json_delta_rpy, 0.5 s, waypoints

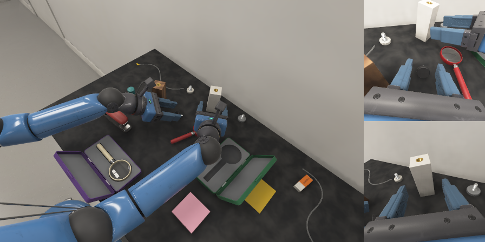R 759 -220 62, 83 44 -34, 46 -89 0, 71. L 674 -118 41, 71 -50 -50, -58 -82 0, 48. Base. Camera 333 -415 619, 46 35 -82, 64 -77 3

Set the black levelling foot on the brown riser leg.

{"right": {"position": {"x": -0.7, "y": 0.1, "z": 0.6}, "rotation": {"roll": 0.1, "pitch": -0.3, "yaw": -0.6}}, "left": {"position": {"x": 0.0, "y": 0.0, "z": 34.0}, "rotation": {"roll": 0.1, "pitch": 0.1, "yaw": 0.0}, "grip": 0.56}, "base": {"forward": 0.0, "left": -0.1, "turn_left": 0.0}}
